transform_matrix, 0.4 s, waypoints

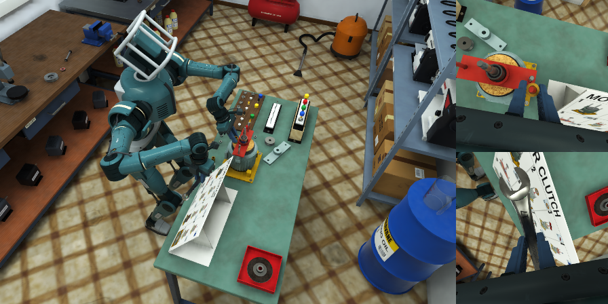R 430 -347 1101, 0 0 -100, 98 -20 0, 17. L 482 -32 1039, 49 1 -87, 0 -100 -1, 19. Base. Camera 737 -1047 2150, -18 63 -76, 95 32 4
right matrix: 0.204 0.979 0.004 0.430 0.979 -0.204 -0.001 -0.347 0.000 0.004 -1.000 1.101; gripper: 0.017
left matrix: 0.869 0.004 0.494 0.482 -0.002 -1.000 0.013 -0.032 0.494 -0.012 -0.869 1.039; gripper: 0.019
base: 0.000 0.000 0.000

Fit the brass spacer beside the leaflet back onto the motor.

right matrix: 0.204 0.979 0.004 0.430 0.979 -0.204 -0.001 -0.346 0.000 0.004 -1.000 1.101; gripper: 0.000
left matrix: 0.869 0.004 0.494 0.504 -0.002 -1.000 0.013 -0.031 0.494 -0.012 -0.869 1.032; gripper: 0.000
